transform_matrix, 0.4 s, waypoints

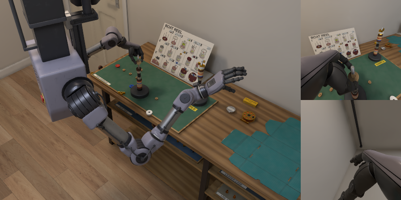R 684 -318 495, 92 -36 -18, 16 -9 98, 96, tips 15 -12 123, 26 105 124, 5 106 125, -16 106 122, -40 102 103. L 504 338 256, 7 -48 -87, -97 -24 6, 15, tips 16 -25 124, 22 -66 125, 5 -44 65, -12 -42 58, -28 -39 52. Base. Camera -134 -1170 1369, 32 68 -66, 90 -44 -1
right matrix: 0.368 0.164 0.915 0.684 0.930 -0.087 -0.358 -0.318 0.020 0.983 -0.185 0.495; gripper: 0.096; thumb: 0.015 -0.012 0.123; index: 0.026 0.105 0.124; middle: 0.005 0.106 0.125; ring: -0.016 0.106 0.122; little: -0.040 0.102 0.103
left matrix: 0.236 -0.970 0.066 0.504 -0.843 -0.238 -0.482 0.338 0.483 0.058 -0.874 0.256; gripper: 0.015; thumb: 0.016 -0.025 0.124; index: 0.022 -0.066 0.125; middle: 0.005 -0.044 0.065; ring: -0.012 -0.042 0.058; little: -0.028 -0.039 0.052
base: 0.000 0.000 0.000

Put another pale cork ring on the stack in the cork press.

right matrix: 0.368 0.164 0.915 0.684 0.930 -0.087 -0.358 -0.318 0.021 0.983 -0.184 0.495
left matrix: 0.236 -0.969 0.067 0.504 -0.844 -0.239 -0.481 0.338 0.482 0.057 -0.874 0.227; gripper: 0.000; thumb: 0.018 -0.031 0.123; index: 0.022 -0.061 0.124; middle: 0.005 -0.044 0.064
